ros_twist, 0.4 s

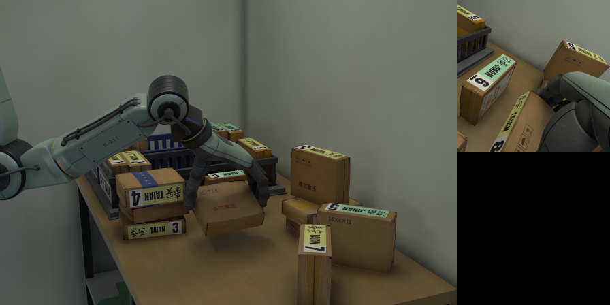R 530 -186 90, 2 17 -99, 99 -11 0, 115, tips 20 -14 146, 27 130 145, 5 128 149, -16 128 144. Base. Camera -23 -1221 521, 46 84 -27, 88 -48 -1

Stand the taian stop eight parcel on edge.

twist: {linear: {x: -0.002, y: 0.007, z: -0.001}, angular: {x: 1.15, y: -0.07, z: 0.22}}
gripper: {position: 0.109}
thumb: {thumb_x: 0.000, thumb_y: 0.000, thumb_z: 0.000}
index: {index_x: 0.000, index_y: 0.000, index_z: 0.000}
middle: {middle_x: 0.000, middle_y: 0.000, middle_z: 0.000}
ring: {ring_x: 0.000, ring_y: 0.000, ring_z: 0.000}
cmd_vel: {linear: {x: 0.000, y: 0.000}, angular: {z: 0.000}}
